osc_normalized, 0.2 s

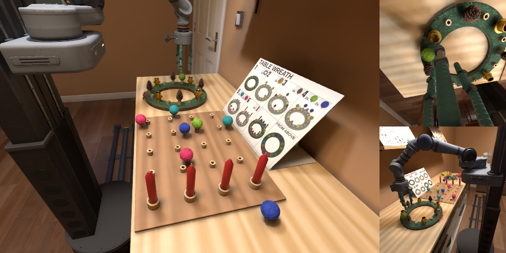R 525 393 140, 1 0 -100, 53 -85 0, 60. Base. Camera 309 -669 457, 20 80 -56, 97 -23 3

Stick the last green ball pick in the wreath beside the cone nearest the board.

[-0.019, -0.291, 0.011, 0.000, 0.000, 0.000, 0.06, 0.000, 0.000, 0.000]
